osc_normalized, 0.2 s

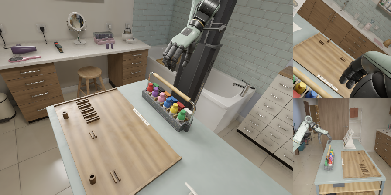R 420 198 253, 2 1 -100, 100 -4 2, 70, tips 19 12 149, 27 100 150, 5 101 150, -16 101 146. Base. Camera 966 550 527, -57 -55 -61, -75 65 12

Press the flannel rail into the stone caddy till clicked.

[-0.017, -0.010, 0.012, 0.000, 0.000, 0.000, -0.21, 0.000, 0.000, 0.000, 0.000, 0.000, 0.000, 0.000, 0.000, 0.000, 0.000, 0.000, 0.000, 0.000, 0.000, 0.000]
